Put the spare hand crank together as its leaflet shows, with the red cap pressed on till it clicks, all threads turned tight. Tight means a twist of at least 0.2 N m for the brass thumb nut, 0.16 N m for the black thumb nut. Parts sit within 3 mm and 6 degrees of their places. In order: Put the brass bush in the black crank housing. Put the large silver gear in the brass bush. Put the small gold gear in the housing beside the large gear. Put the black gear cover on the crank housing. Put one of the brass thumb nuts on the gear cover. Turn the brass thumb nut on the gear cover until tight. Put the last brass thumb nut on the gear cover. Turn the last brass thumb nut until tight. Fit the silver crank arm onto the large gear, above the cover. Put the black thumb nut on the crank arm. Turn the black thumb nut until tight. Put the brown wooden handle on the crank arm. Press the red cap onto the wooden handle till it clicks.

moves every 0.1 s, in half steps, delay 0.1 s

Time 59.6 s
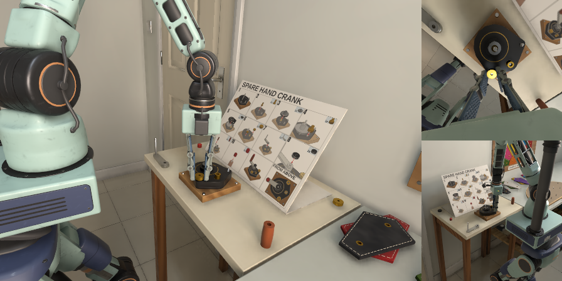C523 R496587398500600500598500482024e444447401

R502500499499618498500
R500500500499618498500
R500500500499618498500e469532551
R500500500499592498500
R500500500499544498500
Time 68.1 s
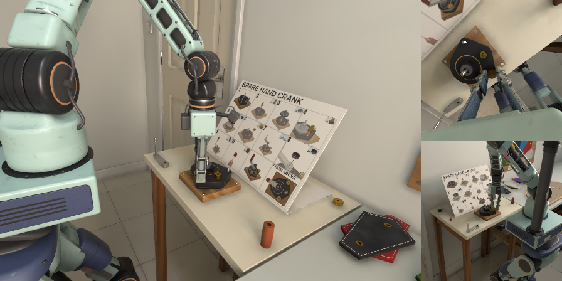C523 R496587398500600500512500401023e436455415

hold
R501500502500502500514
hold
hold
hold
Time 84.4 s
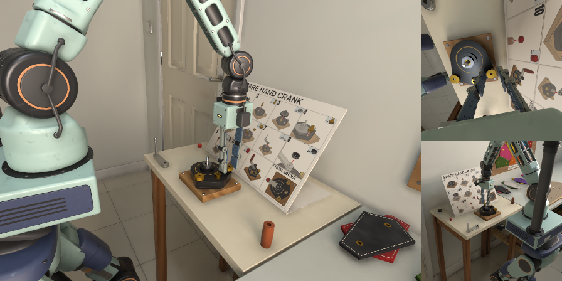C523 R517587411500600500562500578035e464449392

R500500500500382500500
R498500501500382500500
R500500500498380501500
R500500500498380501500
R502500499500382500500
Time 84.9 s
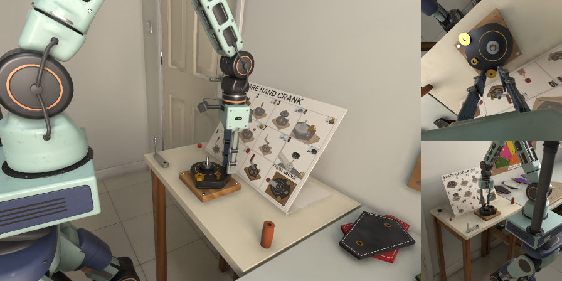C523 R517587411500600500457500590035e469448383

R500500500500380500500
R500500500498378501500
R500502500498380501500
R500502500500382500500
R500500500500382500500
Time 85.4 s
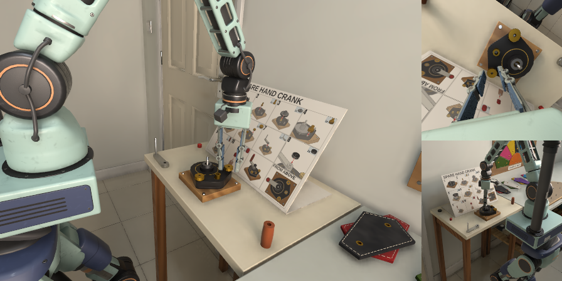C523 R517587411500600500400500501035e474449375

R500500500498380501500
R500500500498378501500
R500500500500378500500
R499500498500380500500
R499500498500382500500
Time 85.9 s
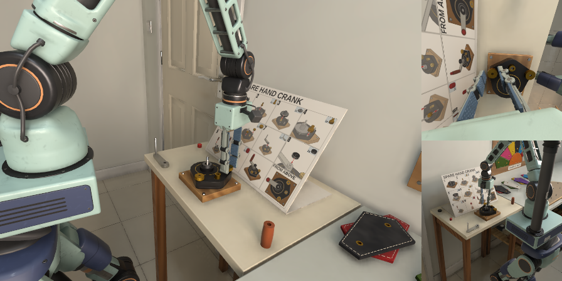C523 R517587411500600500457500410035e480451366

R500500500500382500500
R500502500498388501479
R500500500500432500500
R498500501500476500500
hold
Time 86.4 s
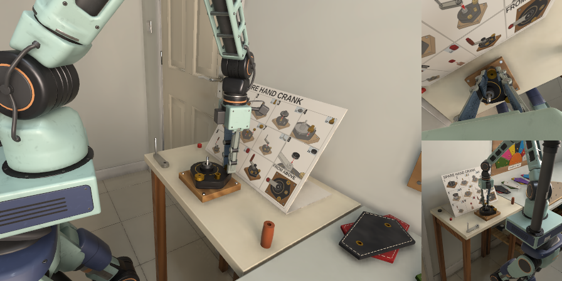C523 R517587411500600500531500405024e484454359

hold
hold
R500500500500510500500
R500500500500550500500
R498500501500594500500
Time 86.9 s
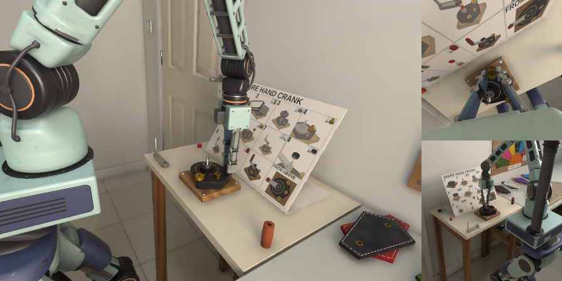C523 R517587411500600500515500401024e483453360

R498500501500616500500
R499500502502620499500
R499500502502620499500
R499500502502622499500
R501500502502622499500
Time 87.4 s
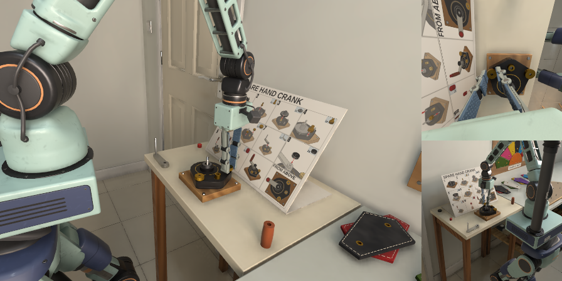C523 R517587411500600500419500442024e477450370

R501500504502620499500
R501500504502618499500
R501500504502618499500
R501500504502618499500
R502500501500618500500
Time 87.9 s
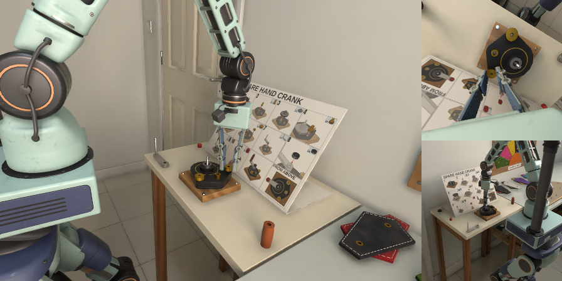C523 R516587411500600500412500548023e472449378

R502500499500620500500
R500500500502620499500
R500498500502618499500
R501498502502618499500
R501498502502618499500
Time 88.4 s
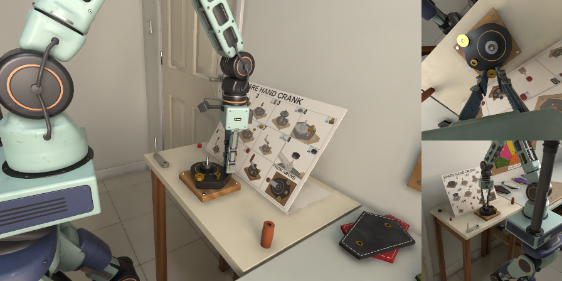C523 R517587411500600500506500600023e467449387

R501498502502620499500
R501498502502620499500
R501498502502620499500
R501498502502618499500
R501498502501620498500
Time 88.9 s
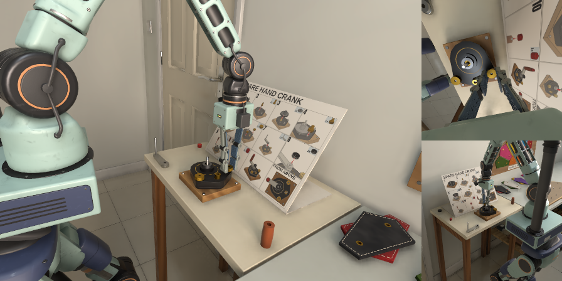C523 R516587411499600500593501538023e462450396

R501498502501618498500
R501498502501620498500
R501498502501620498500
R501498502501618498500
R501498502501620498500
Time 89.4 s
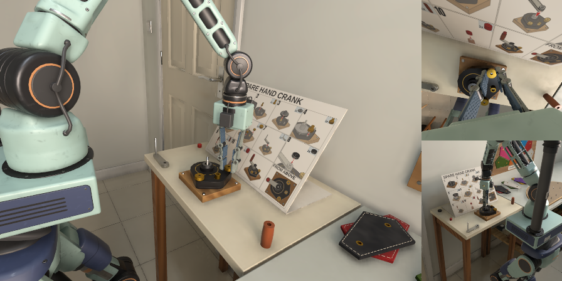C523 R516587411499600500575500434023e456454405

R501498502499612498500
R502498501499572498500
hold
R502498501
R502498501500500500500
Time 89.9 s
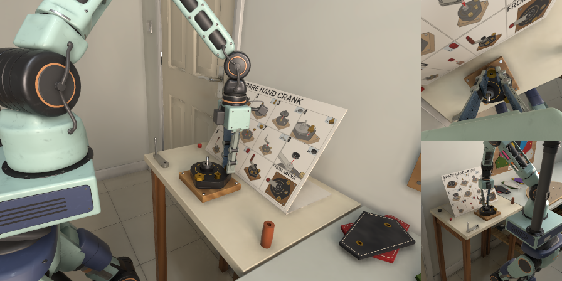C523 R516587411500600500530500405023e453456411

hold
hold
R502498501499498498512
hold
hold
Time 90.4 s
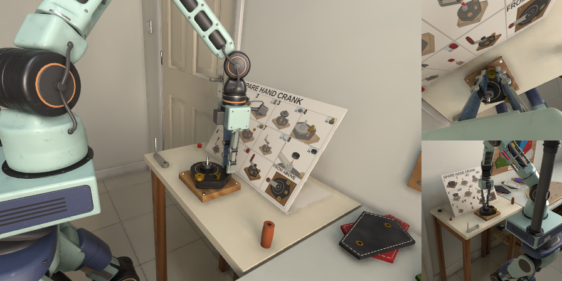C523 R517587412500600500529500404030e453456411

hold
R498500499500490500500
R498500499500450500500
R499502498499406502500
R502502499499384502500
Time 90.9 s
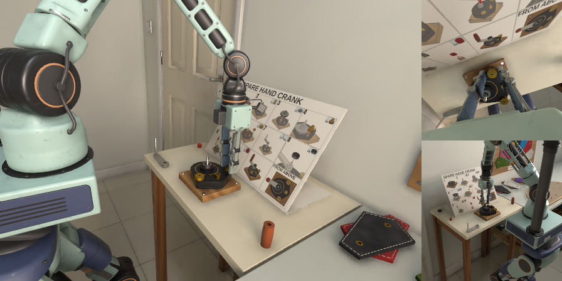C523 R516587411500600500561500421035e455455407

R502500499500378500500
R498498501500382500500
R500500500500380500500
R500500500500380500500
R500500500498380501500
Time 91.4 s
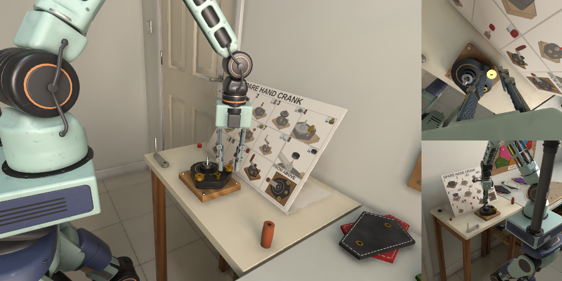C523 R517587411500600500597500522035e461450397

R500500500498382501500
R500500500500382500500
R500500500500382500500
R500500500498380501500
R500500500498380501500
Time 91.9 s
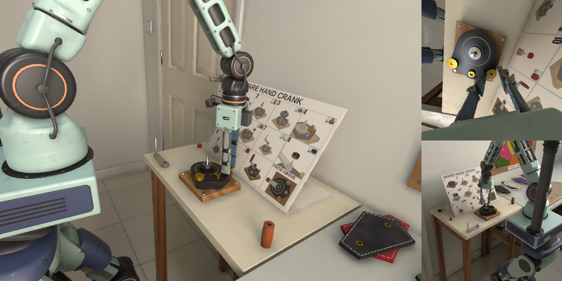C523 R516587411500600500523500597035e466449388

R500500500501380502500
R500500500501382502500
R502500499498380501500
R500500500498382501500
R500500500500384500500
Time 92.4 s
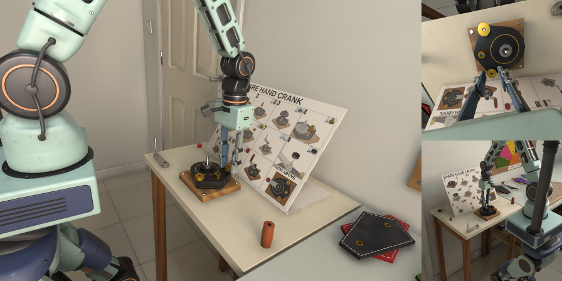C523 R517587411500600500422500562035e471449380

R500500500500382500500
R498500501500380500500
R500500500500380500500
R499502498500382500500
R500500500498382501500
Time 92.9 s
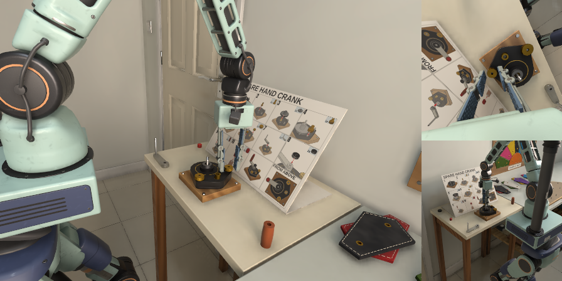C523 R517587411500600500410500457035e477450371

R500500500498382501500e517506474
R500500500500380500500
R500500500500382500500
R500500500500380500500
R500502500500390500479
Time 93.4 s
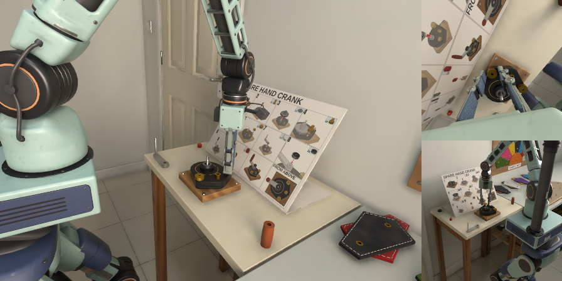C523 R517587411500600500499500400035e482452362

R500500500500430500500
R500500500500476500500
hold
hold
hold
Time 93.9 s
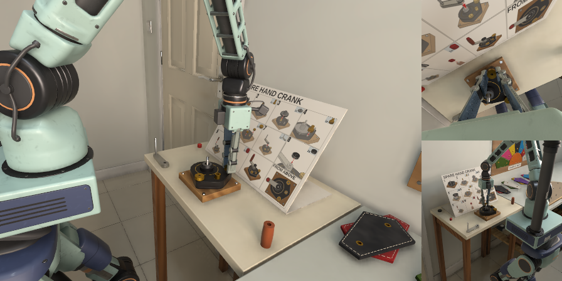C523 R517587411500600500530500405023e484454360

R500500500500508500500
R500500500500550500500
R500500500500594500500
R498500501502614499500
R499500502502618499500
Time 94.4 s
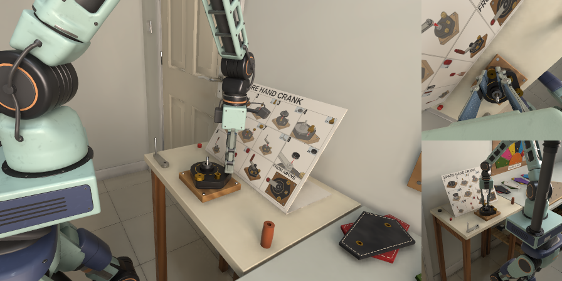C523 R517587411500600500473500404023e481451365

R499500502500620500500
R501500502502622499500
R501500502502622499500
R501500502502622499500
R501500504502618499500
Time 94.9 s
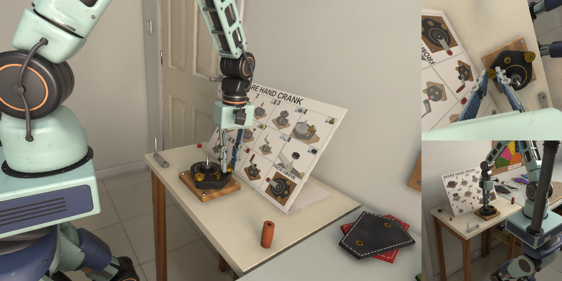C523 R516587411500600500401500484023e475449374

R501500504502618499500
R501500504502618499500
R503500503502618499500
R503500503502620499500
R503500503502620499500
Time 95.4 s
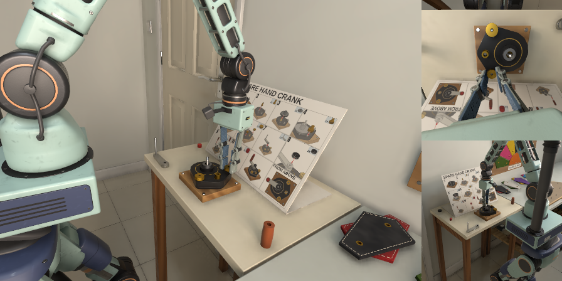C523 R516587411499600500442500581023e470449382

R503500503501620498500
R502500501501618498500
R502500501502618499500
R504500501502620499500
R502500501501620498500
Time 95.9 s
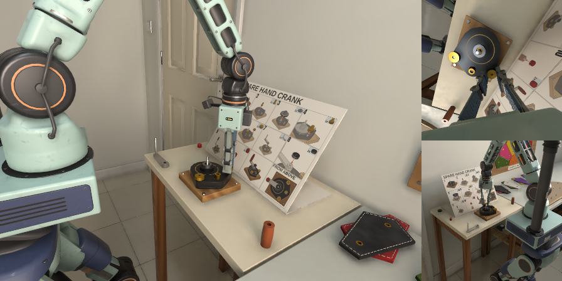C523 R516587411499600500549500587023e465449391

R502500501499618498500
R502500499499618498500
R502500499501618498500
R502500499501620498500
R502498499499618498500
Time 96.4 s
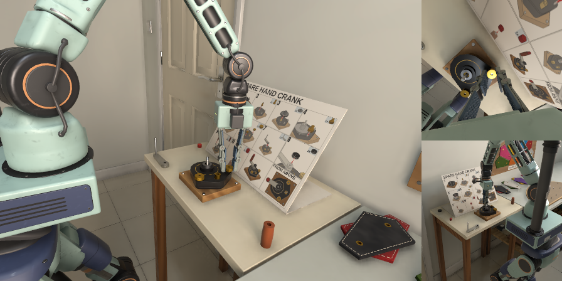C523 R516587411500600500600500495023e460452400

R502498499499620498500
R500498500499620498500
R500498500499620498500
R500498500499610498500
R500498500499568498500
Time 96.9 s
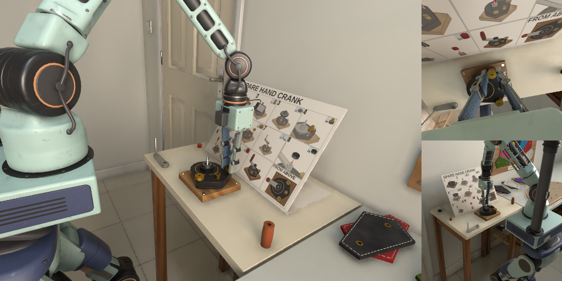C523 R517587411499600500540500408023e454456410

R498498501499524498500
hold
hold
R498498501500500500512
hold
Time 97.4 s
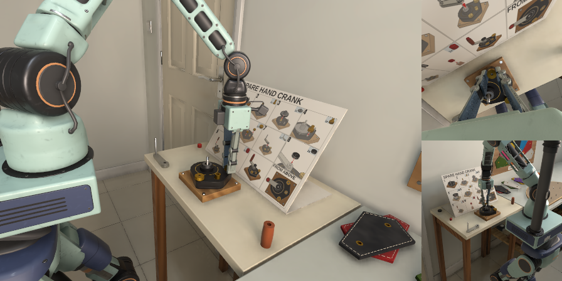C523 R517587411500600500530500404024e453457411

hold
hold
R502500499500490500500
R502500499500450500500
R500502500500406500500
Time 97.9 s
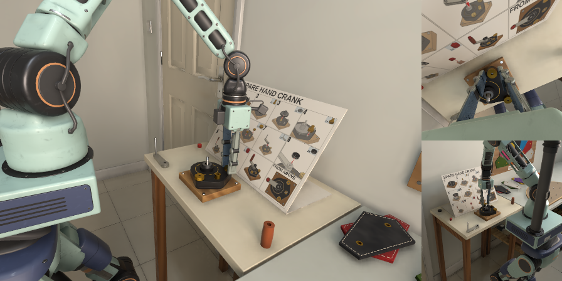C523 R517587412500600500545500411035e454456410

R499502498498386501500
R500500500498380501500
R500498500498378501500
R500498500500380500500
R500500500501384502500
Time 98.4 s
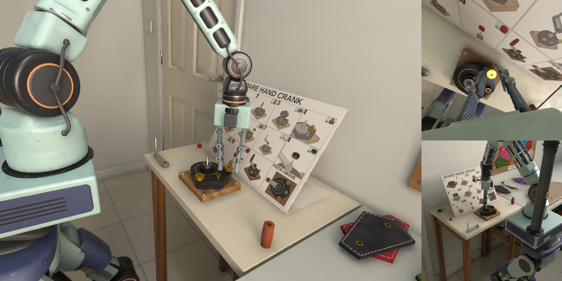C523 R516587411500600500600500499035e459451400

R500502500500380500500
R500500500500380500500
R499500498498382501500
R502500499498380501500
R500500500500380500500
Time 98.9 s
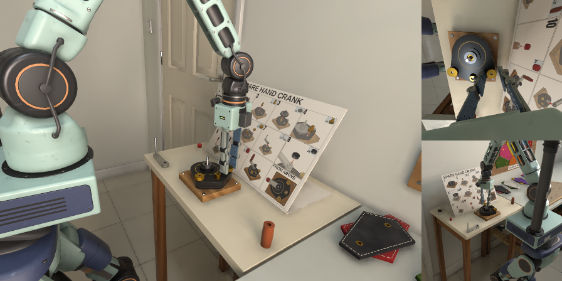C523 R517587411500600500543500590035e465449391

R500500500500382500500
R500500500498380501500
R500500500498382501500
R500500500500382500500
R500500500500382500500
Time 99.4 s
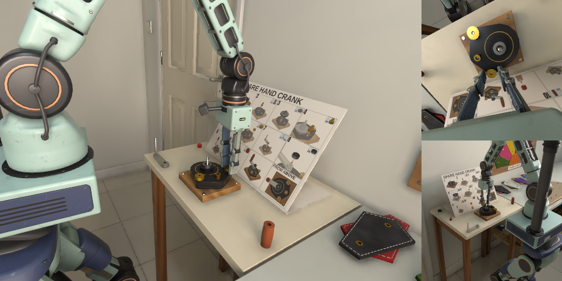C523 R517587411500600500438500579035e470448382

R500500500498380501500
R500500500498382501500
R500500500498382501500
R500500500500380500500
R500502500500380500500
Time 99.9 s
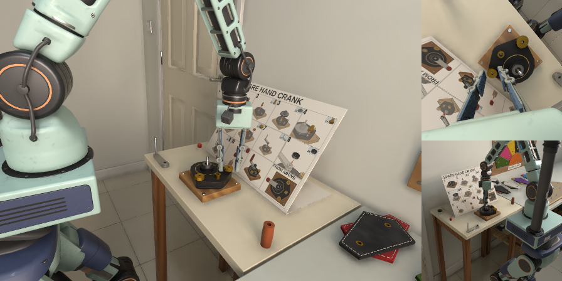C523 R517587411500600500402500478035e475449373

R499502498498380501500
R500500500498380501500
R500500500500382500500
R500500500500380500500
R498500501500380500500
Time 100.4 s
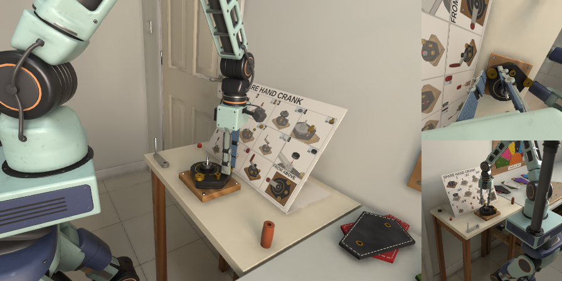C523 R517587411500600500477500403035e481452364

R500500500500388500479
R499500498500430500500
hold
hold
R501500502500500500500
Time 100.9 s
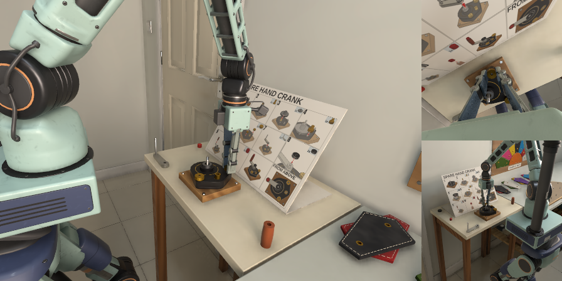C523 R517587411500600500530500405023e484454359

hold
R500500500500508500500
R500500500500548500500
R500500500500590500500
R501500502500608500500
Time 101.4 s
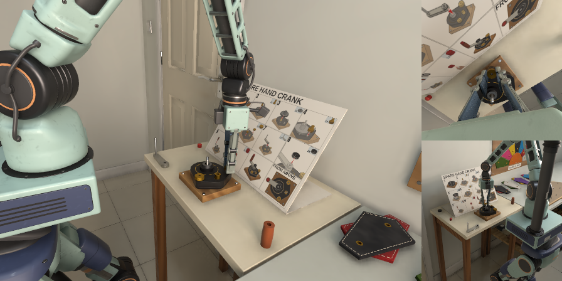C523 R517587411500600500496500400023e482452362

R501500502500612500500
R501500502500614500500
R501500502502612499500
R501500502502612499500
R501500502502612499500
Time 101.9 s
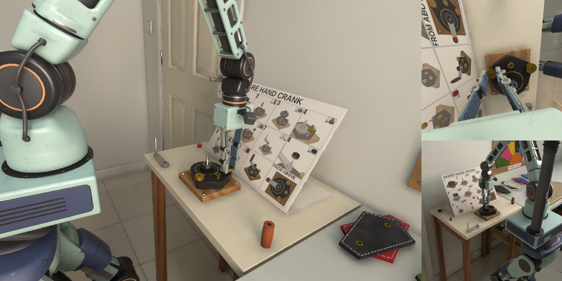C523 R517587411500600500411500454023e477450371

R501500502502612499500
R501500504502612499500
R501500504502612499500
R501500504502612499500
R503500503502614499500
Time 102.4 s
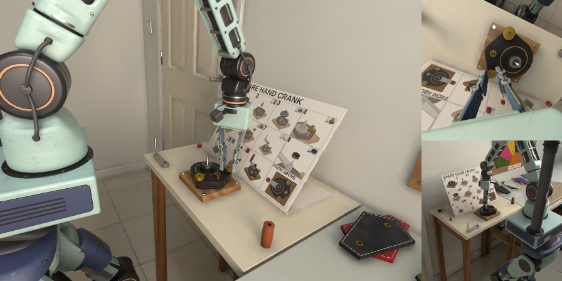C523 R516587411499600500416500554023e472449379

R503500503502612499500
R503500503501612498500
R503500503501614498500
R502500501502614499500
R502500501502612499500
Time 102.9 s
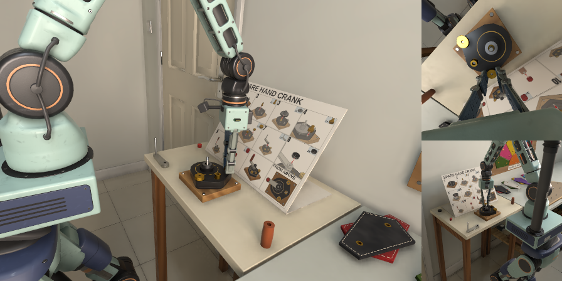C523 R516587411499600500507500600023e467449387

R502500501501610498500
R502500501501614498500
R502500501501612498500
R502500501502612499500
R502500499502614499500
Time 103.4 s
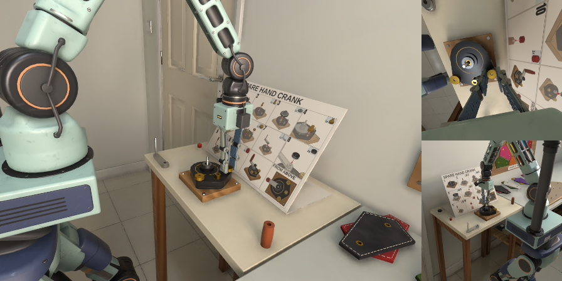C523 R516587411499600500590500543023e462450396

R502500499499610498500
R502500499499612498500
R502500499499612498500
R500500500499614498500
R500500500499610498500
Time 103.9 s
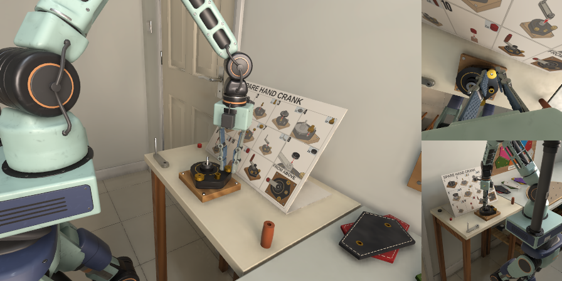C523 R517587411499600500583501444023e457454405

R500498500499612498500
R500498500499602498500
R500498500499566498500
R500498500500526500500
hold
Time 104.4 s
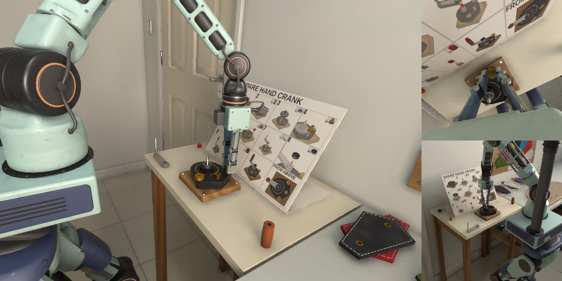C523 R517587411500600500526500404023e453457412

hold
hold
R498498501
hold
hold
R496496501500502500514
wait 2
R499500498
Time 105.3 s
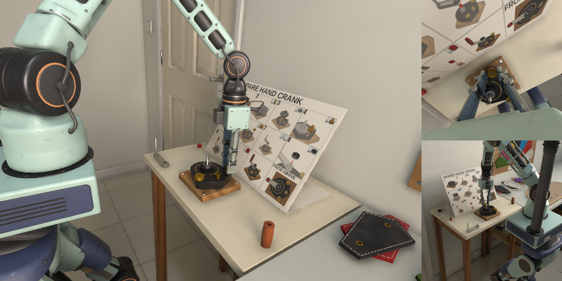C523 R516587412500600500525500403037e453457412

hold
hold
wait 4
R500502500
hold
hold
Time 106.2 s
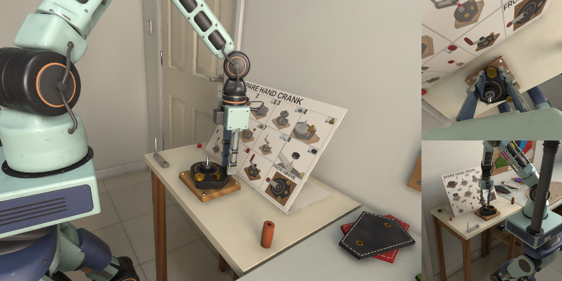C523 R516587411500600500525500403037e453457412

hold
R500470500
R499438502500498500500
R486422508500486500500
R470426517500470500503
R445452531500446500503
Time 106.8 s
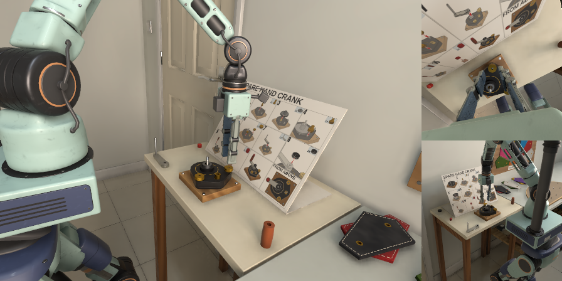C523 R514575413500600500532500405037e444449405

R423480544498424501503
R413506551498414501500
R409522552498412501504
R405530551500408500500
R407532553501408502500
